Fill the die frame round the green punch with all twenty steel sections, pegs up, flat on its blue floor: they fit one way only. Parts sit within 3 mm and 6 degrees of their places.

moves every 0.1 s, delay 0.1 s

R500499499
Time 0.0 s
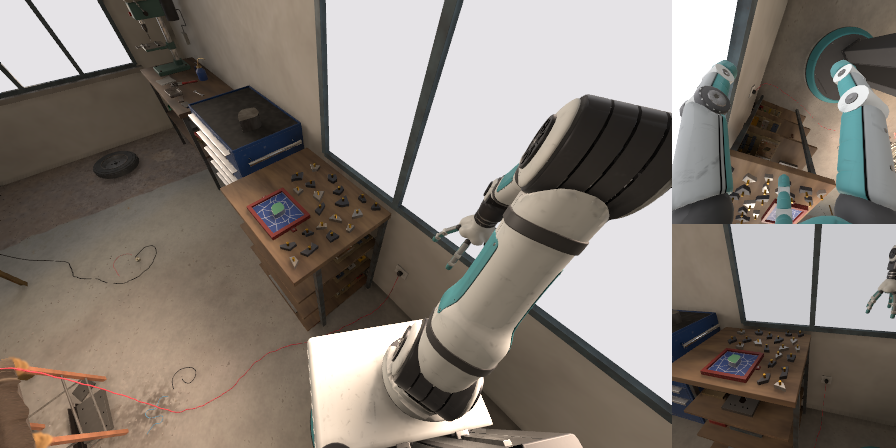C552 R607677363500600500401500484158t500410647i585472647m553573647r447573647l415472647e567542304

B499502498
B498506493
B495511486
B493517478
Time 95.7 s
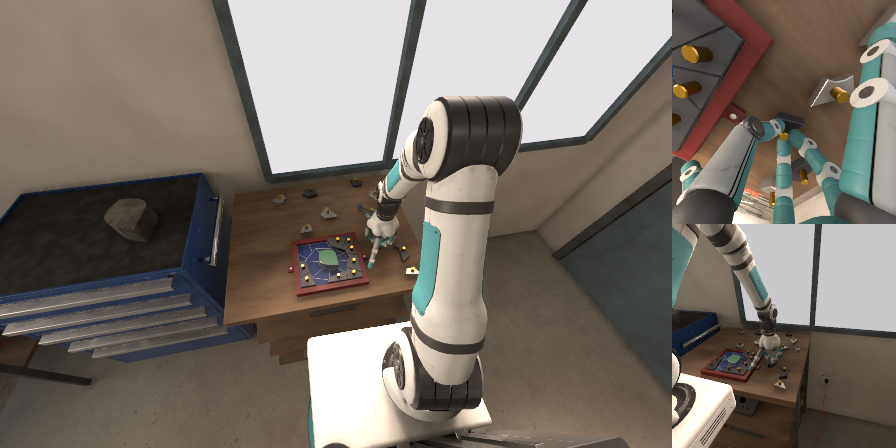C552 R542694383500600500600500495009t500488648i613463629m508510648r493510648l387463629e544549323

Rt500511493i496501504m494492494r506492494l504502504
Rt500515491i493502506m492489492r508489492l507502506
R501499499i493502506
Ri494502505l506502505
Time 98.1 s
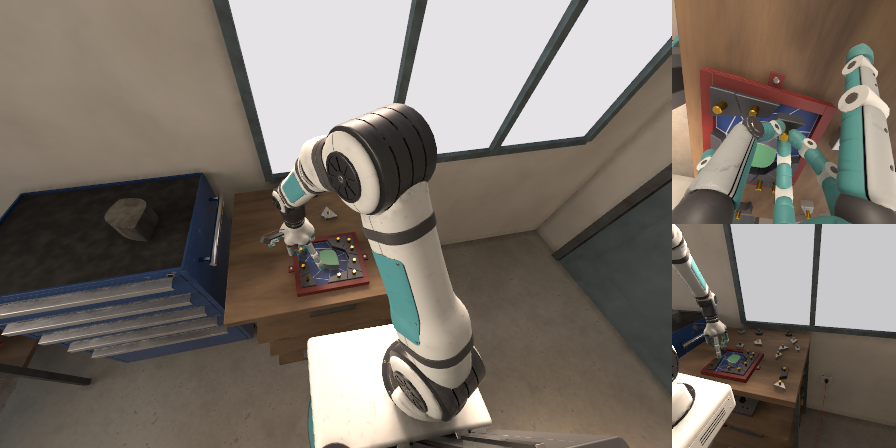C552 R473683367501600499545500589007t500489646i600467640m507509646r493509646l404469642e515547310

hold
hold
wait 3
R501498500
hold
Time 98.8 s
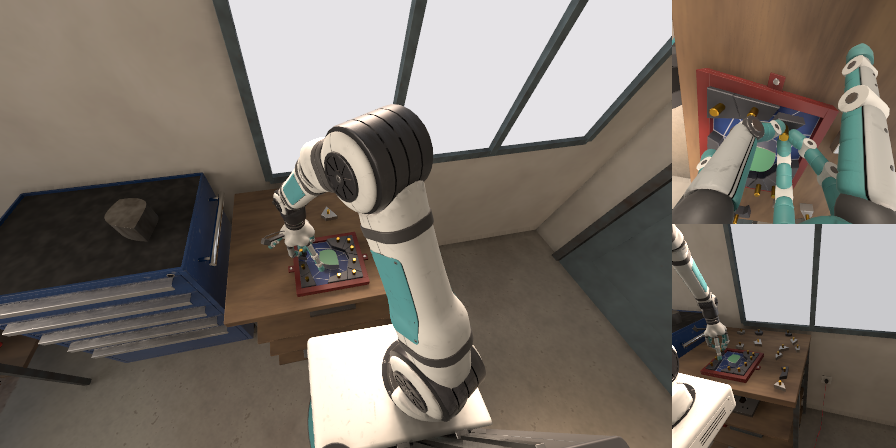C552 R473685367501600500544500590007t500489646i600467640m507509646r493509646l404469642e515548311

hold
hold
R500499499500502500500
R500500499500505500500
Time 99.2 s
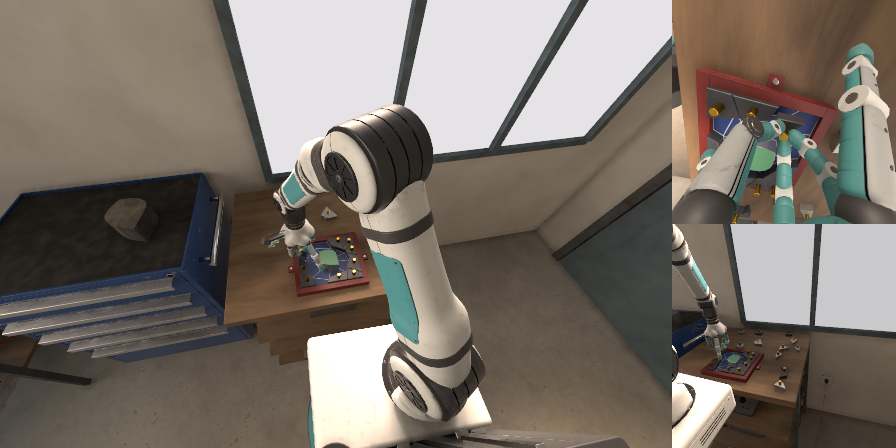C552 R473685367501600500545500589007t500489646i600467640m507509646r493509646l404469642e515548311

R501501499
R501503499
R501504499
R501504499
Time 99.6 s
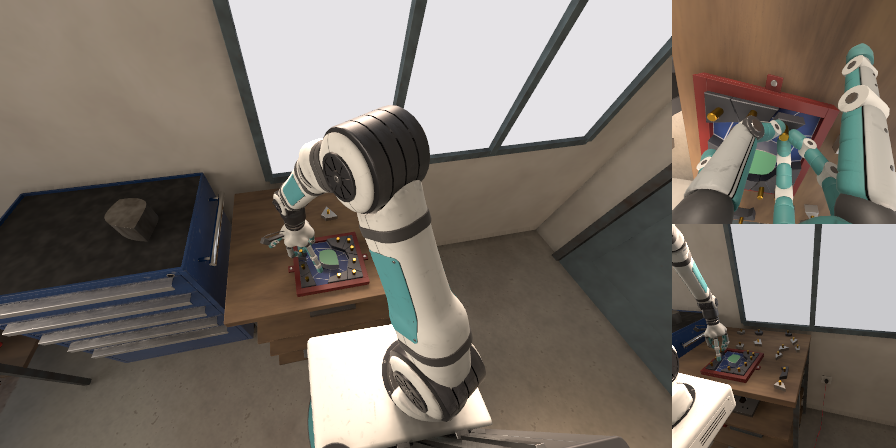C552 R473686367501600499548500588007t500489646i600467640m507509646r493509646l404469642e514548312

R501504499
R502504499
R501504499
R500504499
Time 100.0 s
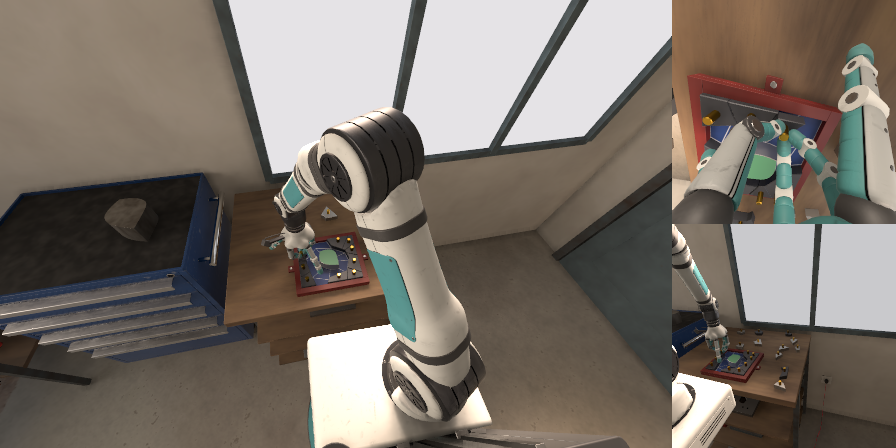C552 R473688367501600499548500588007t500489646i600467640m507509646r493509646l404469642e513549313

R499504499
R500504499
R501503499
hold
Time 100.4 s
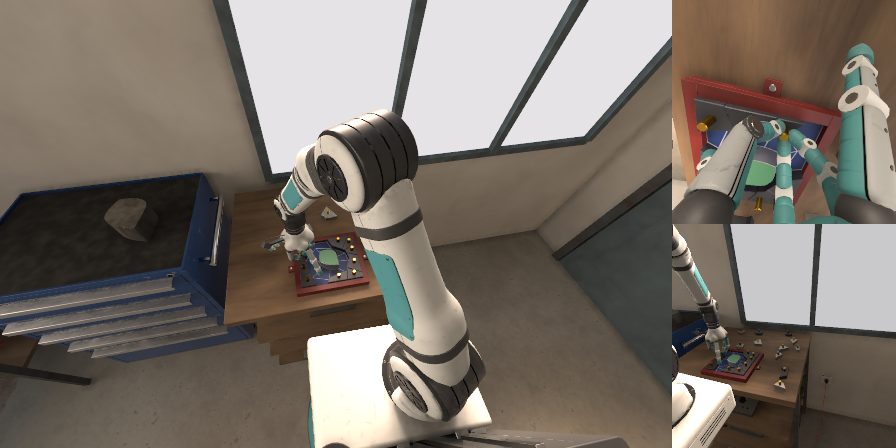C552 R472691367501600499548500588007t500489646i600467640m507509646r493509646l404469642e512550314

hold
R501500499t500508495m495494496r504494496
Rt500501499m499499499r501499499
Rt500499500m500501500r500501500
Rm500501500r500501500
Rt500499500m500501500r500501500
Rm501501500r499501500
Rt500497499m502502499r498502499
hold
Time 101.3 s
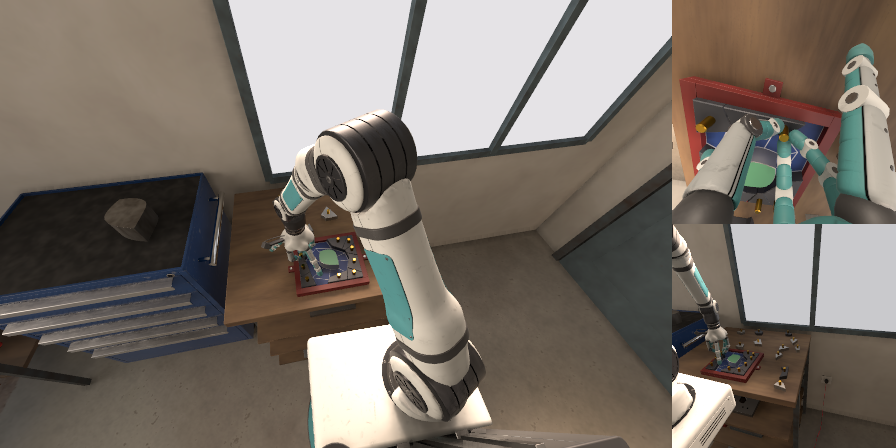C552 R472691367501600499548500588011t500486647i600467640m508511647r492511647l404469642e512551314

Rt500498500i504499497m501501500r499501500l495499497
Ri507498495l491497494
Ri510497492
Ri508497493l495498496
